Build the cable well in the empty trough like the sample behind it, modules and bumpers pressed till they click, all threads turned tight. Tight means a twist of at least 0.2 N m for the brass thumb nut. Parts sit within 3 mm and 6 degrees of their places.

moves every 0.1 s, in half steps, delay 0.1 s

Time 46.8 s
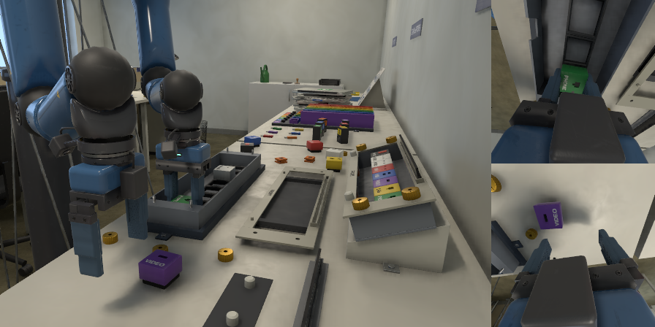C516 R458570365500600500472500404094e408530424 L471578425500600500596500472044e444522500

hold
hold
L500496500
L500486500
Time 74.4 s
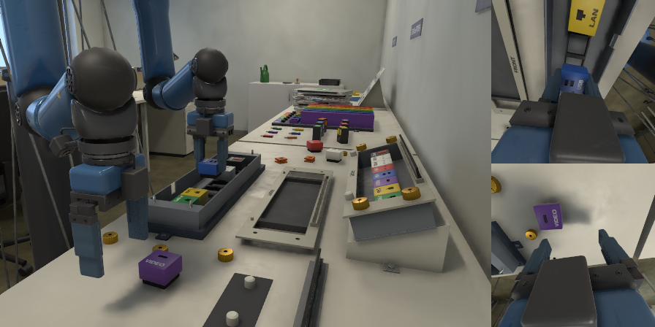C516 R458570365500600500472500404094e408530424 L481568458500600500404500528044e439529523

L498528501
L500528500
L500528500
L500528500
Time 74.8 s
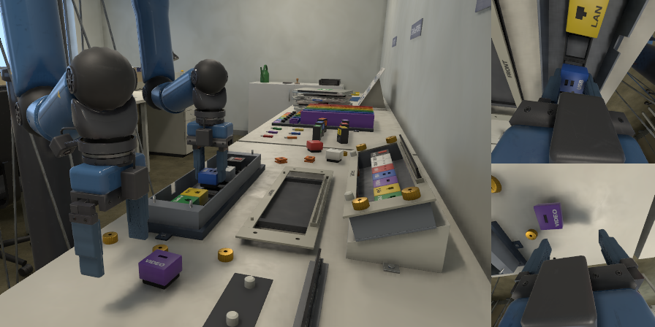C516 R458570365500600500472500404094e408530424 L481574458500600500404500528044e439529524

L500528500
L498530501
L498532501
L498536501
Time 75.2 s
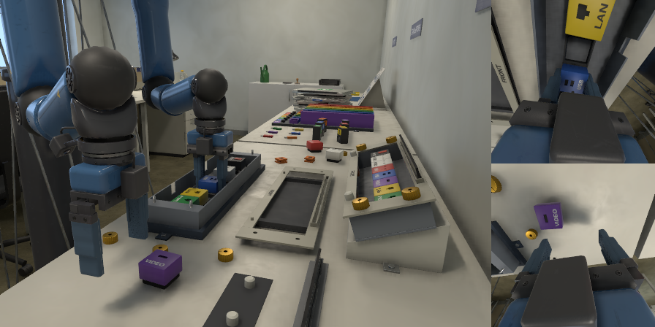C516 R458569365500600500472500404094e408530424 L481578458500600500404500528044e439529525

L498536501501500502500
hold
hold
L498526501
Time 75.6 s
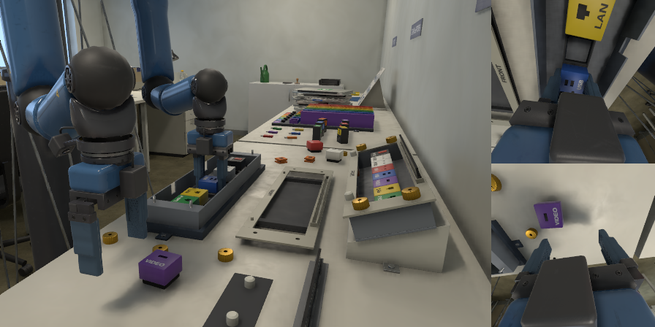C516 R457569365500600500472500404094e408530424 L481578458501600500404501528044e439529524

L498518501
L498508501
L498502501501500502513
L498500501
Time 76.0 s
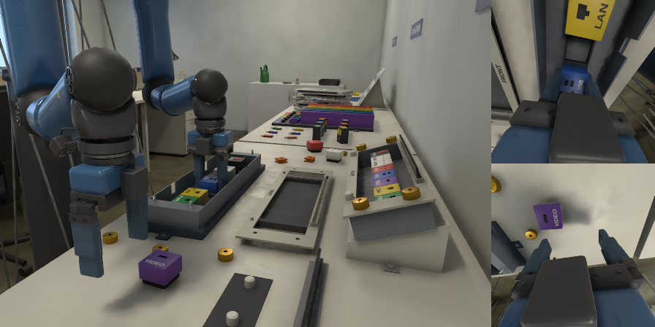C516 R458570365500600500472500404094e408530424 L481578458500600500404500528044e439530525

hold
hold
hold
L500498500
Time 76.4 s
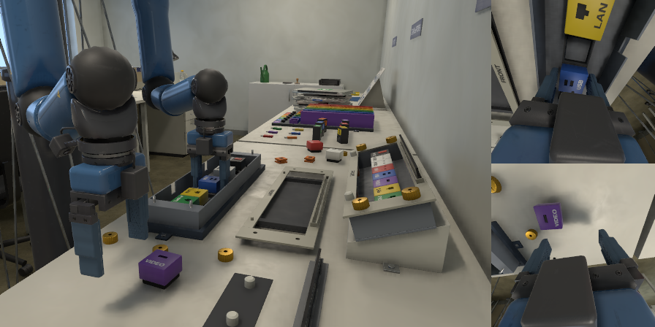C516 R458569365500600500472500404094e408530424 L481578458500600500404500528057e438530525

R501500502500500500460 L500496500
R506498513502500499460 L500488500
R512496528506500499460 L500474500500500500491
R522492552512500497500 L503450505500498500500
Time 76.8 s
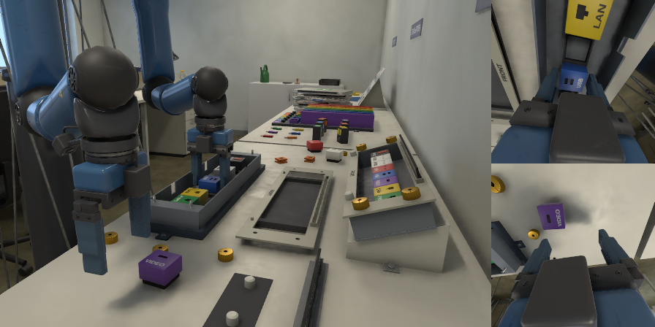C516 R459569367501600501472501404094e408530425 L481576458500600501404500528057e439529525

R534488575516500495460 L510436517500494500500
R546484596517500490460 L529454552500486500500
R556480611518502484500 L549480585500476500500
R558478619521502485500 L558496603500470500500
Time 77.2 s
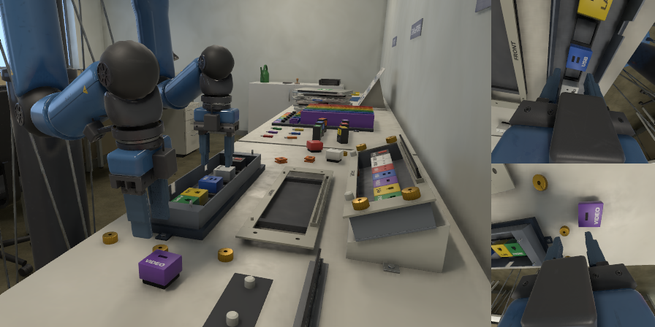C516 R467566385506599513472514405038e406530427 L486565466500600500402500520048e439530525

R557478622525500487500 L560500607500468500500
R556478623528500492500 L560502607502468499500
R556478620530498496500 L560502607502470499500
R555478619531496498500 L561502605502470499500
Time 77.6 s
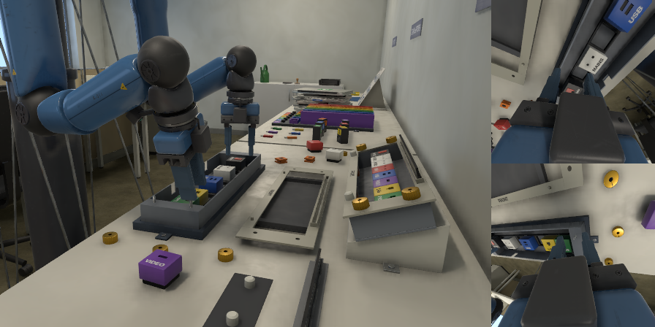C516 R480561412513594530474533409034e404530430 L499565490500600500400500496048e436530532

R553478620529498499500 L561502605502468499500
R556476620528498497500 L561504608502468499500
R556476620526498493500 L561506608502470499500
R558476619527500491500 L560514604502470499500
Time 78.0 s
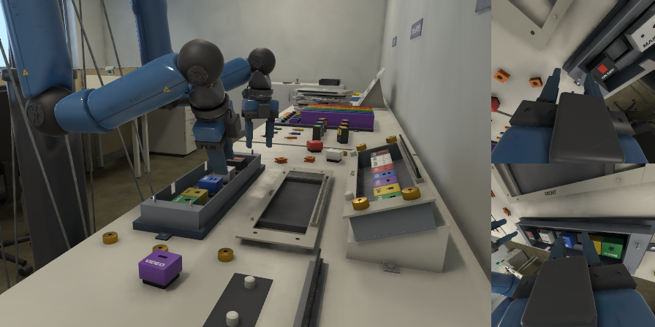C516 R492557438514586550476552418034e409530429 L512565513500600499404500473048e438530533

R556478616528502492500 L558522600502470499500
R550480603524502493500 L551524588502474499500
R542482585519500493500 L541522571502480499500
R528488558514500496500 L527516549502486499500
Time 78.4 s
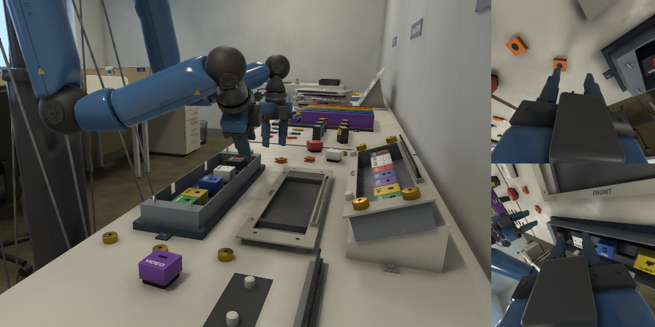C516 R503552462518575564479566428034e415529430 L524570534500600499411499453048e445529535

R517492536510500497500 L516508530502490499500
R508494516 L506504513
hold
hold
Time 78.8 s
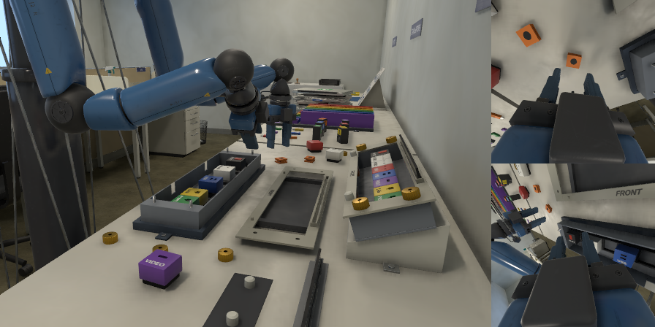C516 R506551469519571568480571432034e417529431 L527572539500600500414500448048e449529536

hold
hold
L503510501
L503520501
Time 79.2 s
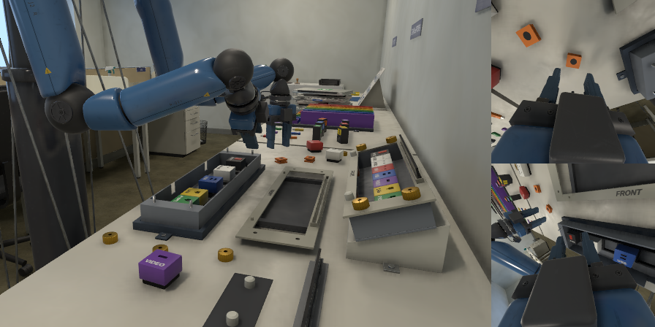C516 R506551469520571568480571432034e417529431 L527572539500600500414500448048e448529536

L500536500
R500500500 L500548500500500500491
L500540500
L500526500
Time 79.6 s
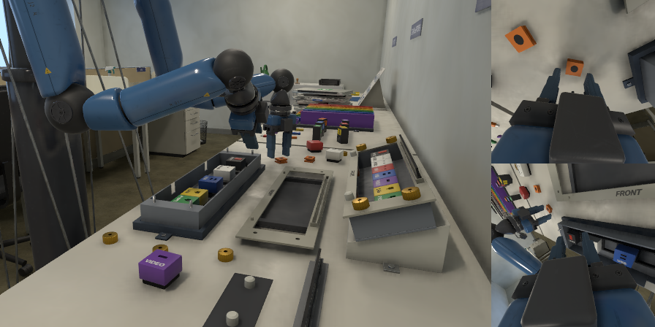C516 R506551469520571568480571432034e417529431 L527580539500600500414500448048e448529536

L500512500
hold
hold
L498498501500500500486
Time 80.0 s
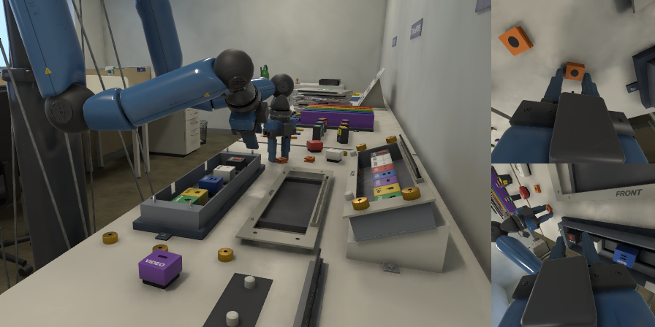C516 R506551469520571568480571432034e417529431 L527583539500600500414500448039e448529536

hold
L500500500
hold
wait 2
L500488500
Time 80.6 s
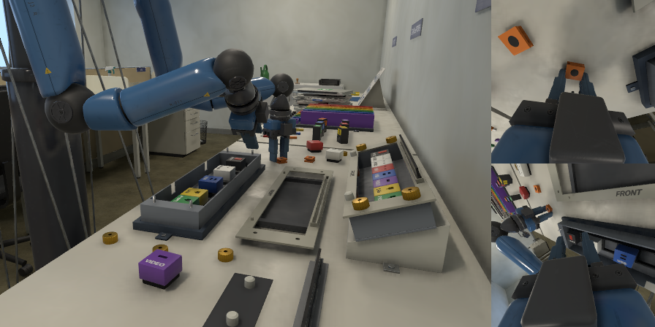C516 R506551469520571568480571432034e417529431 L527583539500600500414500448029e447529536

L500474500
L500450500
L498432492498504501500
L487440454484518505500
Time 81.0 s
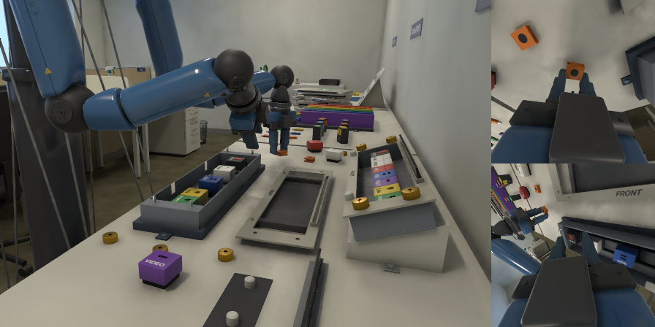C516 R506551469520571568480571432034e417529431 L527574539500600500414500449029e448529536

L473458413469532507500
L468474389459540506500
L464484379455544504500
L462486376453546500500
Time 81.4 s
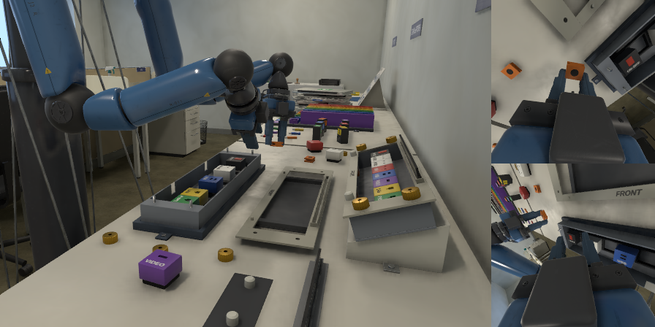C516 R506551469520571568480571432034e417529431 L522566523495598481406489469029e448529535

L462486376451544497500
L463484377449540493500
L465484383450538491500
L470486404457530491500
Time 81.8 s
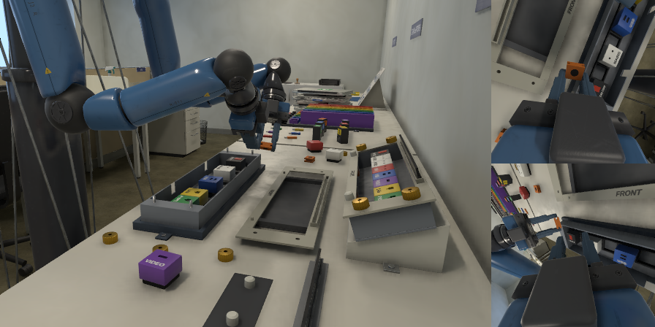C516 R506551469520571568480571432034e417529431 L514563493485584448401489510029e445529534

L478490425467522492500
L485494448477514493500
L490496468485508495500
L494498487
